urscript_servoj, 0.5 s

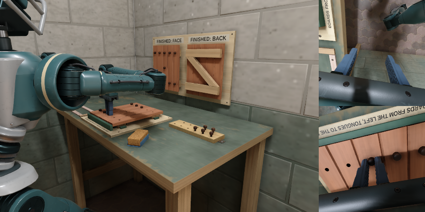R joints 83 41 -81 115 -93 96 -76, 398 -136 58, 0 1 -100, 50 87 1, 14. L joints 91 37 -77 131 -81 100 -32, 303 104 115, 1 0 -100, -80 61 0, 61. Torso joints 307. Base. Camera -482 -709 361, 91 32 -26, 33 -94 -1
servoj([1.4484, 0.7173, -1.4168, 2.0155, -1.6230, 1.6700, -1.3297]) # right
rq_move(222) # right
servoj([1.5857, 0.6405, -1.3496, 2.2921, -1.4156, 1.7404, -0.5569]) # left
rq_move(114) # left
set_torso([0.307])
set_base([0.000, 0.000, 0.0000])

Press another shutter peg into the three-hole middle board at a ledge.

servoj([1.4484, 0.7160, -1.4169, 2.0106, -1.6164, 1.6753, -1.3325]) # right
rq_move(184) # right
servoj([1.5866, 0.6403, -1.3488, 2.2916, -1.4147, 1.7408, -0.5570]) # left
set_base([0.000, 0.000, -0.0001])
